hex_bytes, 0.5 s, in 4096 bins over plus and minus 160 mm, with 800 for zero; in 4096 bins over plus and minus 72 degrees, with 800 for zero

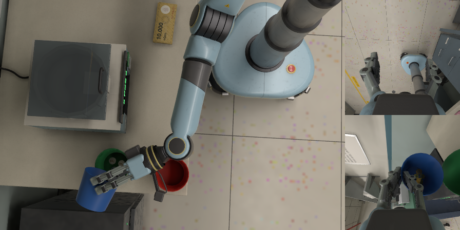R -181 936 -71, -90 15 -42, 7 98 19, 4. L 678 999 -121, 0 100 0, -100 0 6, 104. Camera 1135, 1 99 11, 100 -1 0

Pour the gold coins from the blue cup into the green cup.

8FB8586D898A801962FEB800800800800800800000
